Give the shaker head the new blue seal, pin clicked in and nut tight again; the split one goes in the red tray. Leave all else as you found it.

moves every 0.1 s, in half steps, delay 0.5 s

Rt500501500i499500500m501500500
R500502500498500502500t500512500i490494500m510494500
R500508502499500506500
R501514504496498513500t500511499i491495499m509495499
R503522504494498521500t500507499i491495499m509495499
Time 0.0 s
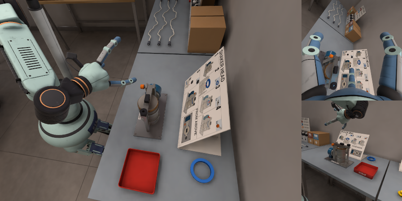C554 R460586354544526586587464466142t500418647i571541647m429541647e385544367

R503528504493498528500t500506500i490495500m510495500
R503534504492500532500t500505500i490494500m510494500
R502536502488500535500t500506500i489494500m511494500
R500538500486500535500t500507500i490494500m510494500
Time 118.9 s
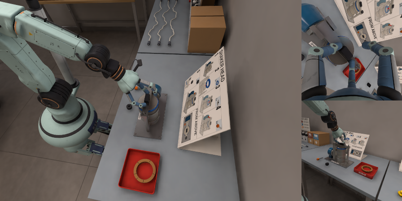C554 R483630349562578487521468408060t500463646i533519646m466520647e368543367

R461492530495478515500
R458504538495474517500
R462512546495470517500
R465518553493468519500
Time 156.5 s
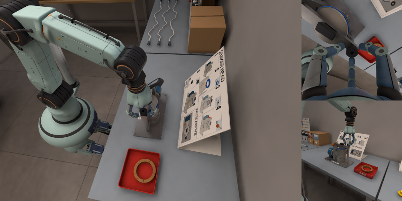C554 R478631331500600500512500401042t500471647i525514647m475515646e399548360

R500500500500392502500
R500502500500392500500
R500500500500390500500
R500500500500390500500
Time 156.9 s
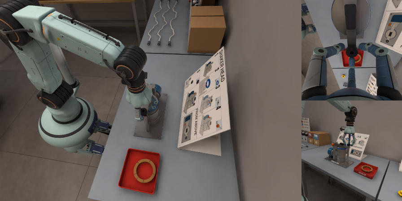C554 R478631331500600500587499450042t500471647i525514647m475515646e399548360

R500500500500390500500
R500500500498390500500
R500500500498392500500
R500500500500392500500
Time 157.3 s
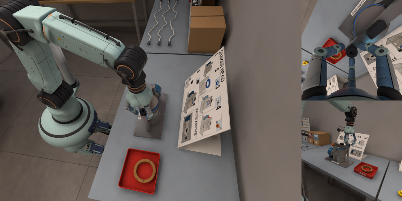C554 R478631331500600500596500529042t500471647i525514647m475515646e399548360

R500500500500390500500
R500500500500392500500
R500500500500392500500
R500500500500392500500
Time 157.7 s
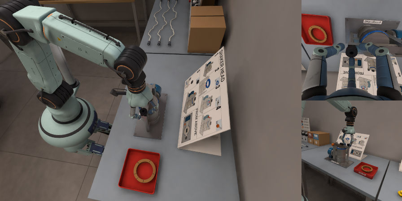C554 R478631331500600500543500590042t500471647i525514647m475515646e399548360

R500500500500398500500
R500500500500438500500
hold
hold
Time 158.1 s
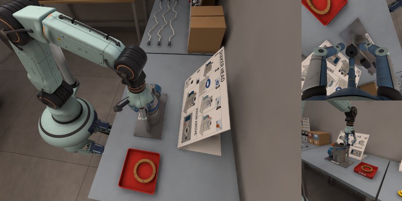C554 R478631331500600500463500593042t500471647i525514647m475515646e399548360

R500500500500500500500
hold
Rt500506500i496498500m503498501
hold
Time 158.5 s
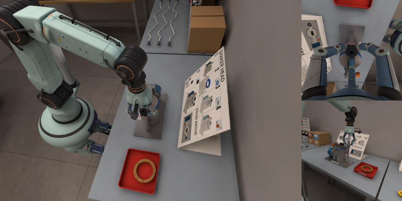C554 R478631331500600500417500556042t500471647i525514647m475515646e399548360

Rt500506500i496498500m504498500
Rt500506500i496497500m505497500
Rt500503500i496497500m505497500
Rt500500499i496497500m504497500
Ri499500500m505497500
Rt500515494i485492492m515491492
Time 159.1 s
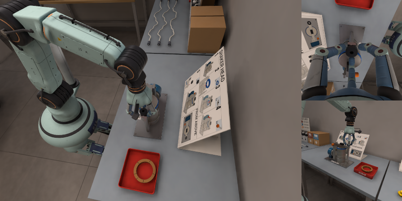C554 R478631331500600500417500556035t500476647i522513647m477513647e399548360

Rt500528486i471484480m529484480
Rt500529484i469482477m531483476
R500500500500508500500t500525487i472483481m528484480
R498498500500546500500
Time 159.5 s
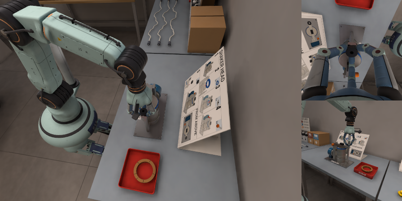C554 R478631331500600500417500556029t500477647i519511647m481510647e399548360

R498498500500586500500
R498500500500604500500t500526486i470483479m528482479
R498498500500610500500t500529484i467481476m531480475
R498498500500608500500t500531481i464480472m534478471
R498500502500608500500t500533479i463479469m536478468
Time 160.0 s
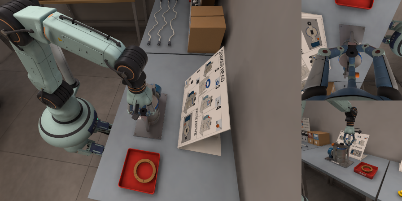C554 R478631331500600500419500558024t500480646i518510646m483510646e400548360

R498498502500610500500
R498498502500610500500i463479470m535478469
R498498502502610500500
R498498502502610500500
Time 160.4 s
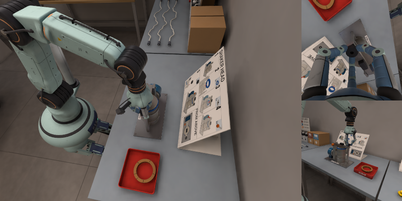C554 R478631331500600500488500599024t500480646i518510646m483511646e399548360

R498498502500608500500
R500498502500610500500
R500498502502610500500
R500498502502610500500
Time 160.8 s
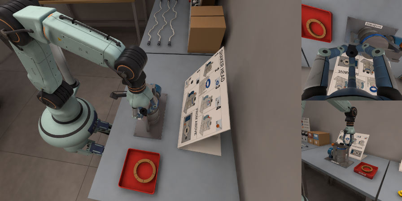C554 R478631331500600499565500576024t500480646i518510646m483510646e399548360

R500498502500610500500
R500498502500608500500
R500498502500610498500
R500498502500610498500t500532480m535477468
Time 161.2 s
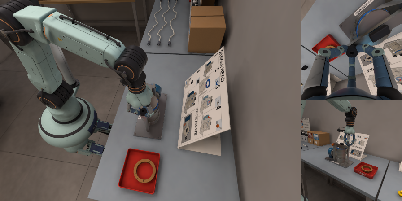C554 R478631331500600500600500504024t500480646i518510646m483510646e399548360

R500498502500608500500
R502498502500610500500
R500498502500610500500
R500498500500610498500
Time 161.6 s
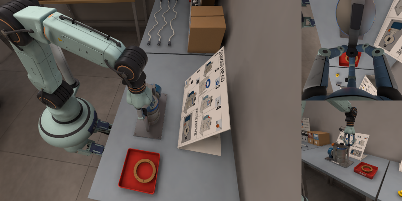C554 R478631331500600500570500429024t500480646i518510646m483510646e399548360

R500498500500610500500
R500498500500610500500
R500500500500610500500
R500498500500608500500
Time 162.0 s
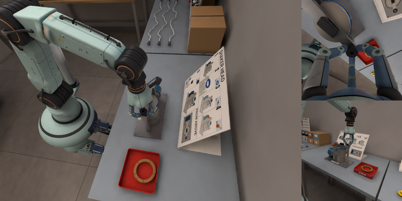C554 R478631331500600500495500400024t500481646i518510646m483510646e399548360

R500498500500610500500
R500500500500602500500
R500498500500562500500
R500498500500524500500
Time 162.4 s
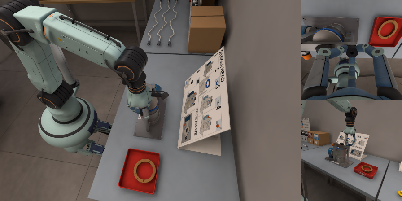C554 R478631331500600500430500429024t500480646i518510646m483510646e399548360

hold
hold
Rt500525486i470483479m528481478
R500498500500498500500t500509497i489494495m511493495
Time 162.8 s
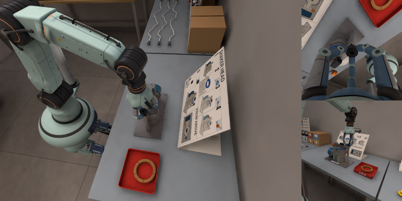C554 R478631331500600500400500506024t500480646i518510646m484510646e399548360

Rt500499500i501500500m499500500
R498500500500490500500t500497500i502501500m498501500
R500500500500452500500t500495500i504502500m496502500
R500500500500412500500t500493500i506503500m493504500
R500500500500394500500t500494500i506504500m493504500
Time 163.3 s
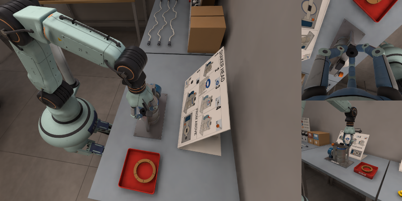C554 R478631331500600500401500511024t500480646i518510646m483510646e399548360

R500500500498390500500t500497500i503502500m496502500
R500500500498392500500i500501500
R500500500500392500500
R500500500500392500500
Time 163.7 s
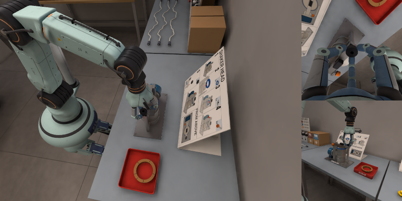C554 R478631331500600500401500486033t500476647i522512646m480512647e399548360

R500500500500392500500
R500500500500392502500
R500500500500392502500
R500500500500390500500
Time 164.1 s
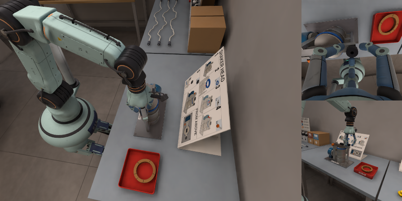C554 R478631331500600500444500417042t500471647i525515646m475515647e399548360

R500500500500392500500
R500500500500390500500
R500500500500390500500
R500500500500390500500
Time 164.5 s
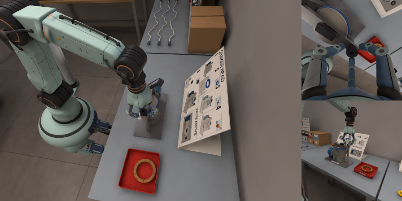C554 R478631331500600500522500402042t500471647i525515646m475515647e400548360

R500500500500390500500
R500500500500390500500
R500500500500390500500
R500500500498392500500
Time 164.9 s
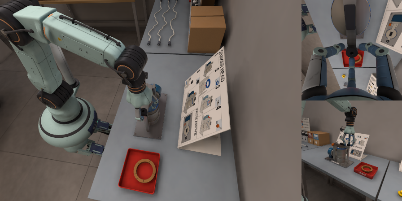C554 R478631331500600500586500450042t500471647i525515646m475515647e399548360

R500500500498392500500
R500500500500392500500
R500500500500392500500
R500500500500390500500
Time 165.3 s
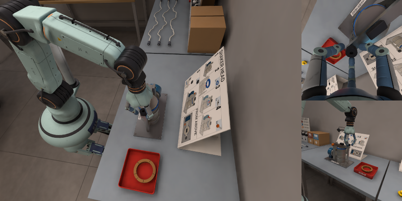C554 R478631331500600500598500520042t500471647i525515646m475515647e399548360

R500500500500392500500
R500500500498392500500
R500500500498392500500
R500500500500394500500
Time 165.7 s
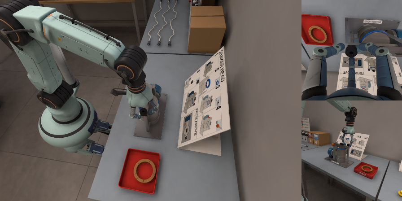C554 R478631331500600500542500591042t500471647i525515646m475515647e399548360

R500500500500400500500
R500500500500438500500
R500500500500478500500
R500500500500496500500
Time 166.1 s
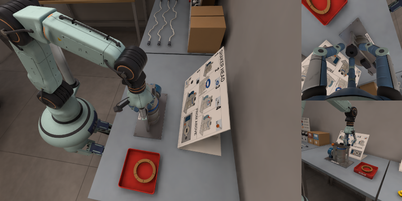C554 R478631331500600500462500593042t500471647i525515646m475515647e399548360

hold
Rt500505500i497498500m504497500
hold
Rt500505500i497498500m504498500
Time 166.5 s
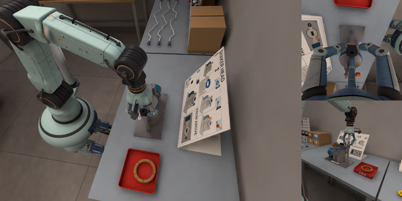C554 R478631331500600500418500557042t500471647i525515646m475515647e399548360

Rt500505500i497498500m504498500
Rt500505500i497498500m504498500
Rt500501500i497498500m504498500
Ri496498500m504498500
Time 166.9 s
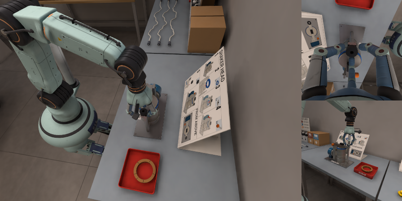C554 R478631331500600500417500556038t500474647i524514646m476514647e399548360

Rt500503499i499499500m501499499
Rt500516493i485491492m516491491
Rt500528485i471483480m530483479
R498500500500508500500t500534478i463478469m537479468
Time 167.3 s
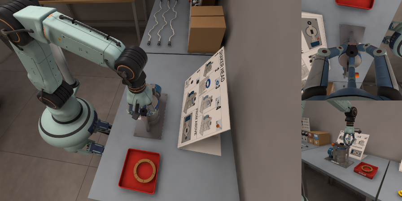C554 R478631331500600500417500556029t500477647i520512647m481511647e399548360

R498500500500546500500t500533479m537479469
R498500500500586500500t500532480i464479471m536479470
R498498500500606500500
R498498500500612500500
R498500500500612500500
R498500500500612500500
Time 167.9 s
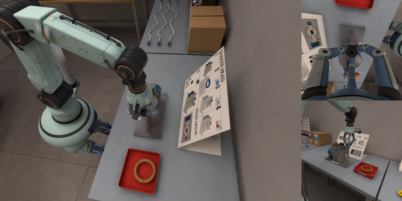C554 R478631331500600500421500562024t500480646i518510645m484510645e399548360

R498498502502610500500
R498498502502612500500
R498500502500608500500
R498500502500610500500m535478470
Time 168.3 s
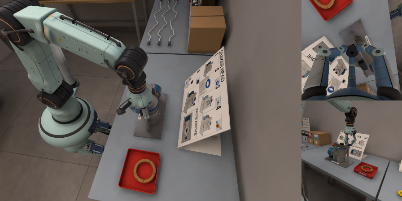C554 R478631331500600500488500599024t500480646i519510645m484510645e399548360

R498498502500612500500
R498498502502612500500
R501500504502608500500
R501500504500608500500
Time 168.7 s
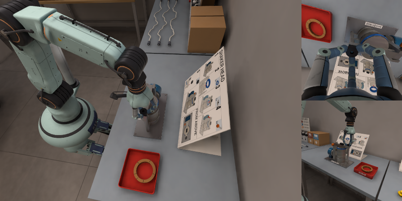C554 R478631331500600500565500576024t500480646i518510645m484510645e400548360

R501498504500610500500
R500498502500612498500
R500500502500612498500
R500500502500610500500
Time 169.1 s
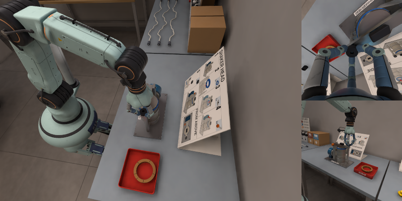C554 R478632331500600500600500504024t500480646i518510645m483510645e400548360

R502500502500610500500
R502500502500610500500
R502498502500608498500
R502500500500610498500i464479470m535477470
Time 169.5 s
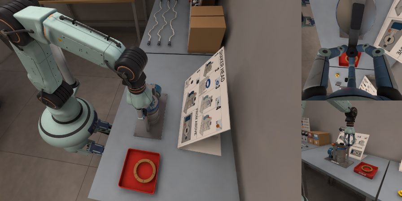C554 R478632331500600500571500429024t500480646i518510645m483510645e399548360

R502500500500610500500
R502498500500610500500
R500500500500608500500
R500500500500608500500
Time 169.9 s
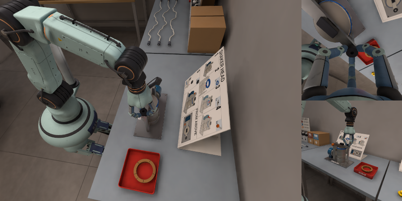C554 R478632331500600500496500400024t500481646i518511645m483510645e399548360

R500500500500610500500
R500500500500602500500
R500500500500564500500
hold
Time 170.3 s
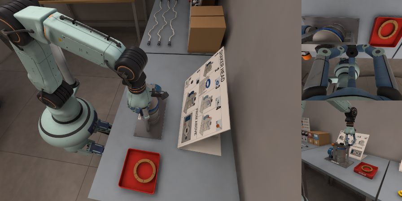C554 R478632331500600500430500429024t500481646i518511645m483510645e400548360

hold
R500498500500500500500
hold
Rt500525487i471484480m528482480
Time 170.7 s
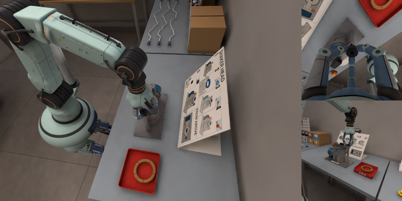C554 R478632331500600500400500501024t500480646i518510645m483510645e399548360

Rt500509496i489494495m510493495
Rt500499500i501500500m499500500
R498500500500498500500t500497500i502501500m498501500
R500500500500490500500t500495500i504502500m496502500
R500500500500454500500t500494500i505503500m494504500
R500500500498414500500t500494500i505503500m494504500
R500500500498398500500t500497500i502502500
R500500500500396500500i501501501m498501501
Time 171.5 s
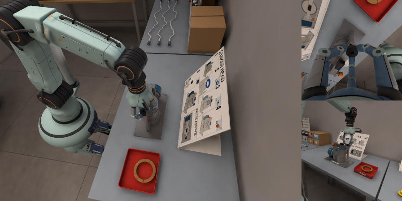C554 R478632331500600500401500510028t500478646i520511646m482511646e399548360

R500500498500394500500
R500500498500394500500
R500500500500394500500
R500500500500394502500
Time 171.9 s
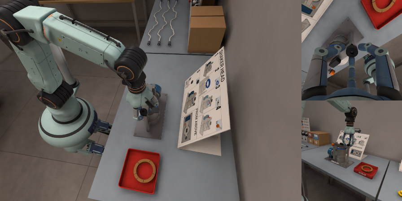C554 R478631331500600500406500466040t500472646i525514646m476514646e399548360

R500500500500394502500
R500502500500394500500
R500500500500394500500
R500500500500394500500
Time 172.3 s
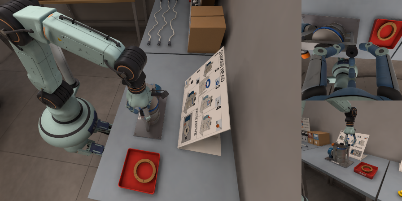C554 R478631331500600500458500409042t500471646i525515647m475515647e399548360

R500500500500394500500
R500500500500394500500
R500500500500394500500
R500500500500394500500
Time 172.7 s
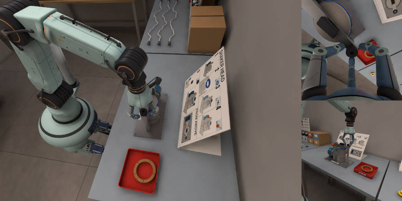C554 R478632331500600500536500407042t500471646i525515647m475515647e400548360

R500500500500394500500
R500500500500394500500
R500500500498394500500
R500500500498394500500
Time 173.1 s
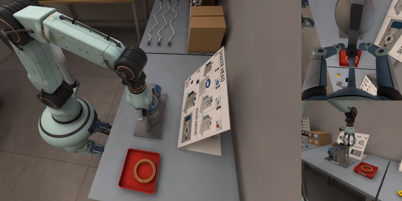C554 R478632331500600500588500452042t500471646i525515647m475515647e399548360

R500500502500392500500
R500500500500392500500
R500500500500394500500
R500500500500396500500
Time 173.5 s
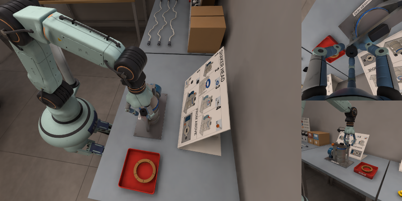C554 R478632331500600500592500539042t500471646i525515647m475515647e399548360

R500500500498396500500
R500500500498402500500
R500500500500440500500
R500500500500478500500
